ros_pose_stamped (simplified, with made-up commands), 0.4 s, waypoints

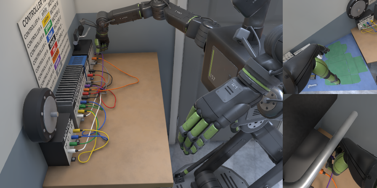R 472 -634 905, 26 35 -90, -15 -91 -40, 2, tips 17 34 106, 19 56 108, 7 45 62, -10 43 56, -22 42 51. L 328 334 1232, 0 0 -100, -100 0 0, 96, tips 15 12 123, 21 -106 124, 4 -106 125, -13 -107 122, -28 -104 102. Base. Camera 548 653 1634, -19 -76 -63, -97 26 -2
right_pose: {position: {x: 0.4724, y: -0.6338, z: 0.9047}, orientation: {x: -0.969, y: 0.100, z: -0.116, w: 0.192}}
right_gripper: {position: 0.0018}
right_thumb: {thumb_x: 0.0167, thumb_y: 0.0339, thumb_z: 0.1064}
right_index: {index_x: 0.0185, index_y: 0.0559, index_z: 0.1081}
right_middle: {middle_x: 0.0067, middle_y: 0.0454, middle_z: 0.0623}
right_ring: {ring_x: -0.0098, ring_y: 0.0429, ring_z: 0.0560}
right_little: {little_x: -0.0220, little_y: 0.0422, little_z: 0.0508}
left_pose: {position: {x: 0.3278, y: 0.3338, z: 1.2323}, orientation: {x: 0.707, y: -0.707, z: 0.001, w: 0.001}}
left_gripper: {position: 0.0960}
left_thumb: {thumb_x: 0.0150, thumb_y: 0.0120, thumb_z: 0.1231}
left_index: {index_x: 0.0211, index_y: -0.1057, index_z: 0.1242}
left_middle: {middle_x: 0.0040, middle_y: -0.1062, middle_z: 0.1253}
left_ring: {ring_x: -0.0125, ring_y: -0.1069, ring_z: 0.1215}
left_little: {little_x: -0.0282, little_y: -0.1044, little_z: 0.1022}
base: {forward: 0.0000, left: 0.0000, turn_left: 0.000}

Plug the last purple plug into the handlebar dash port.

right_pose: {position: {x: 0.4743, y: -0.6357, z: 0.9046}, orientation: {x: -0.969, y: 0.099, z: -0.116, w: 0.192}}
right_gripper: {position: 0.0000}
right_thumb: {thumb_x: 0.0176, thumb_y: 0.0539, thumb_z: 0.0954}
right_index: {index_x: 0.0236, index_y: 0.0358, index_z: 0.0911}
right_middle: {middle_x: 0.0067, middle_y: 0.0454, middle_z: 0.0622}
right_ring: {ring_x: -0.0100, ring_y: 0.0427, ring_z: 0.0560}
right_little: {little_x: -0.0216, little_y: 0.0422, little_z: 0.0507}
left_pose: {position: {x: 0.3287, y: 0.3328, z: 1.2325}, orientation: {x: 0.707, y: -0.707, z: 0.001, w: 0.000}}
left_thumb: {thumb_x: 0.0150, thumb_y: 0.0119, thumb_z: 0.1231}
base: {forward: 0.0001, left: 0.0000, turn_left: 0.000}
